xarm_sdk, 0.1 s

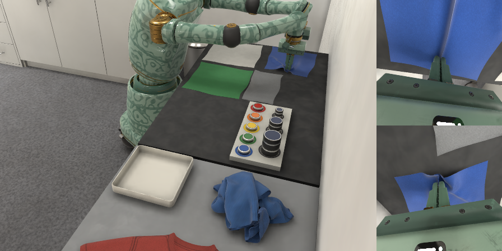R 714 -90 795, 1 -1 -100, -100 5 -1, 2. L 723 90 793, 1 0 -100, -100 5 -1, 2. Base. Camera 760 -1578 1553, -27 75 -61, 94 33 0
right.set_servo_cartesian([714.4, -89.8, 795.3, -179.7, -0.5, -92.6])
right.set_gripper_position(14)
left.set_servo_cartesian([722.9, 89.8, 793.2, -179.7, 0.2, -93.0])
left.set_gripper_position(14)
base.move(0.0, 0.0, 0.0)

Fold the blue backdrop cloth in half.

right.set_servo_cartesian([713.7, -90.7, 790.6, -180.2, -0.5, -92.8])
right.set_gripper_position(0)
left.set_servo_cartesian([722.8, 89.5, 791.3, -179.9, 0.2, -93.0])
left.set_gripper_position(0)
base.move(-0.1, 0.2, 0.0)
